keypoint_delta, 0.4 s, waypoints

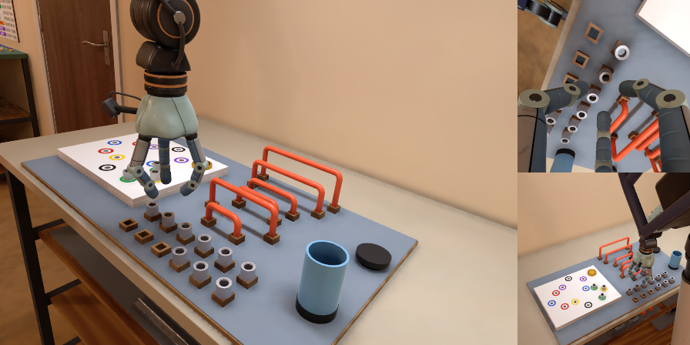R -122 263 517, 0 100 2, 64 -2 76, 41, tips 0 -28 147, 25 14 146, -25 14 146. Base. Camera 362, 4 40 91, 100 -9 0

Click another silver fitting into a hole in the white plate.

R530517418499499495505500502t500500500i500500500m500500500 B500500500
